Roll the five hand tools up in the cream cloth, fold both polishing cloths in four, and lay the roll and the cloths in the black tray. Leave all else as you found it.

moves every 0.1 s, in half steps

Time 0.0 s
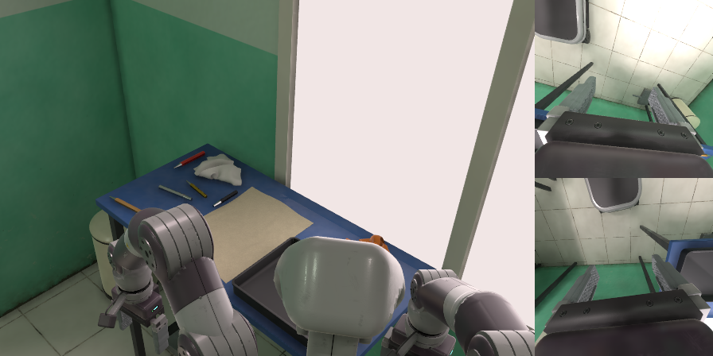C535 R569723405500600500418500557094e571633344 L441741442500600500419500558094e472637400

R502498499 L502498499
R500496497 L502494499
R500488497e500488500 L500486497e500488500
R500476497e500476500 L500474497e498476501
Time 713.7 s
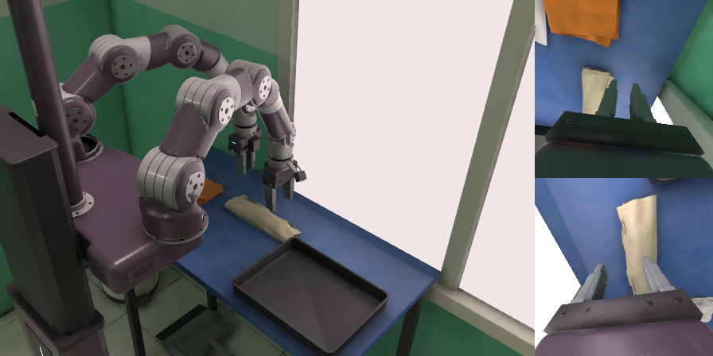C535 R513749569501600500432501427063e491637530 L487743601500600500564500577025e448635574

R488498497 L463490511500474500500
R486498495 L459490512500470500500
R486500495 L457490513500468500500
R488500497 L457490513500466500500
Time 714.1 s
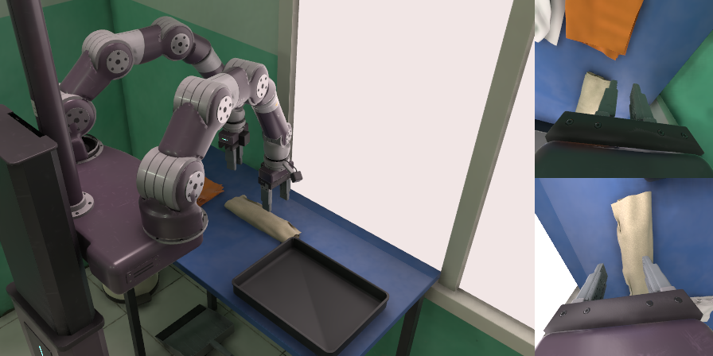C535 R510749568501600500432501427063e490636530 L480742603500600500547500588025e444630576

R486498498500500500504 L456490512500466500503
R485498497 L456490512501468502500
R486500495500500500506 L457490513501468502500
R486500495 L456492512500468500500
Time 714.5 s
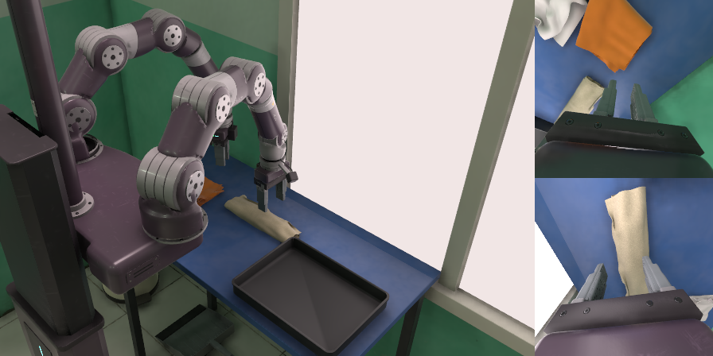C535 R507749568501600500432501427063e489636531 L469740607500600500521500598028e439626578

R486498495500500503508 L457492510500466500500
R486498495 L459494509500466500500
R486500495500500500500 L461496508500468500500
R485502497 L462498507498468501500
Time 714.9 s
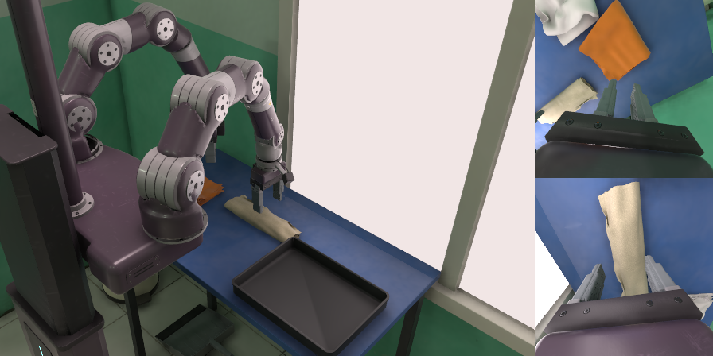C535 R504749567500600500432500427071e487635531 L460739609501600500495500600028e434624580

R485500497500500500504 L464500506500468503500
R488500497 L465500504501468502500
R489502496 L464500503500468500503
R489504496 L463502501500466500500
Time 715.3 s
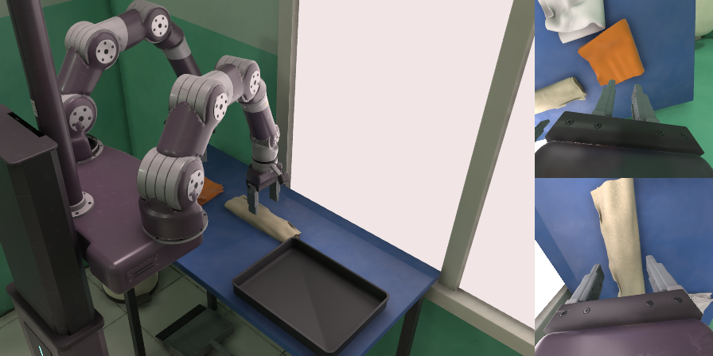C535 R502750567500600500432500427075e486635531 L453739610500600500471500596031e430622582

R489506496 L465502504500466500500
R489508496 L465502504500468500500
R492510496 L464502503500468500500
R498512497 L464500503501468502500
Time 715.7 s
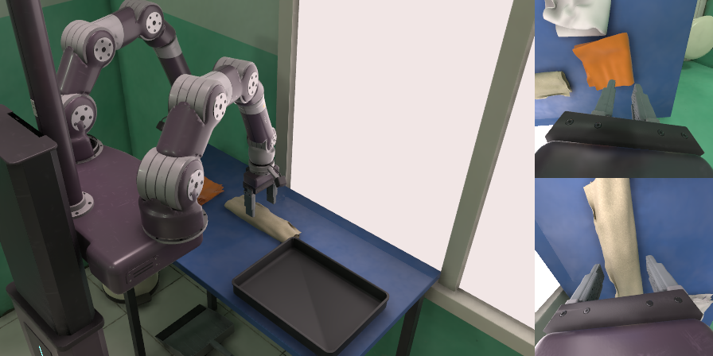C535 R500752567500600500432500427075e485636532 L446740612501600500450500587031e425622584

R500512497 L464500503501468502500
R500512497 L467500503500468500500
R498510497 L468502502500472500500
R498506497 L476502501500478500500
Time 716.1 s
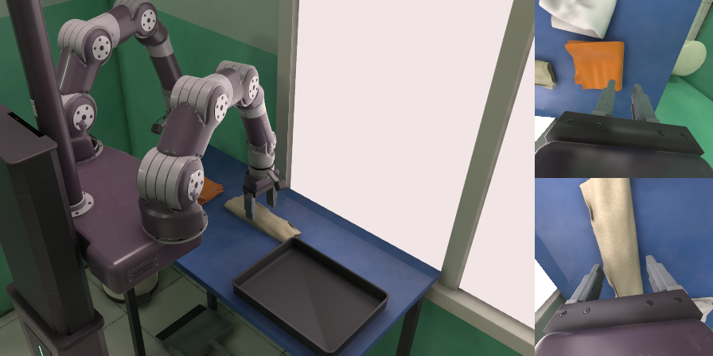C535 R500755567500600500432500427075e485639532 L438741613500600500430500571031e421621586

R500504497 L486500501500486500500
L493498501
hold
hold
hold
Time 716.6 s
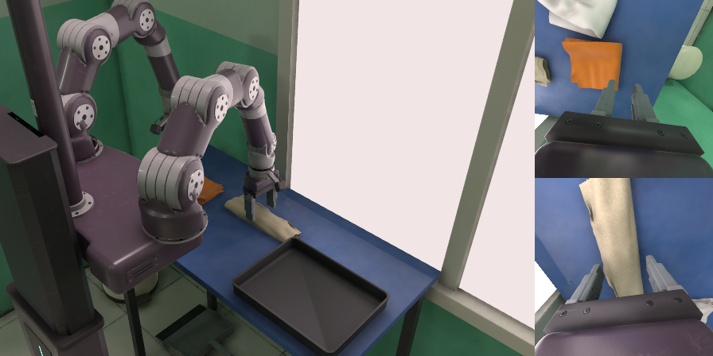C535 R500755567500600500432500427075e485639532 L437741613500600500427500568031e420621586

hold
L500498497
L502496496
hold
L500498497
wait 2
